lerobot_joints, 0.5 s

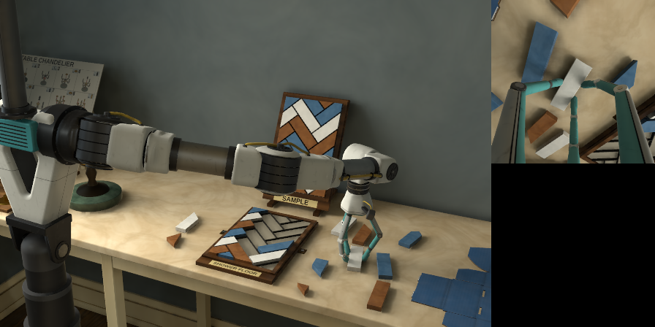R joints 71 72 -83 51 -88 77 56, 508 -654 15, 0 0 -100, -23 97 0, 38, tips 0 -30 199, 18 13 198, -19 13 198. Torso joints 391. Base. Camera -964 -1072 916, 82 42 -38, 46 -89 0
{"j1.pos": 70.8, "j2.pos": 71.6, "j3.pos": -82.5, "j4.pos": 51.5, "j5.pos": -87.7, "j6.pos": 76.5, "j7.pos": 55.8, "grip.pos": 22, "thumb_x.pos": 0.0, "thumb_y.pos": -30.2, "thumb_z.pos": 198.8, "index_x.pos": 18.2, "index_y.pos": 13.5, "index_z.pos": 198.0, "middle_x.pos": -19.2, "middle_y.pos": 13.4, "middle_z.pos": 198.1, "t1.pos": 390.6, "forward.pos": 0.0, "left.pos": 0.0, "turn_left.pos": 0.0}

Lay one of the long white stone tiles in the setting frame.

{"j1.pos": 73.9, "j2.pos": 73.5, "j3.pos": -82.0, "j4.pos": 56.1, "j5.pos": -89.8, "j6.pos": 80.4, "j7.pos": 57.9, "grip.pos": 13, "thumb_x.pos": 0.0, "thumb_y.pos": -13.7, "thumb_z.pos": 194.9, "index_x.pos": 14.5, "index_y.pos": -0.2, "index_z.pos": 195.0, "middle_x.pos": -15.3, "middle_y.pos": 0.8, "middle_z.pos": 194.9, "t1.pos": 390.7, "forward.pos": 0.0, "left.pos": -0.2, "turn_left.pos": 0.0}
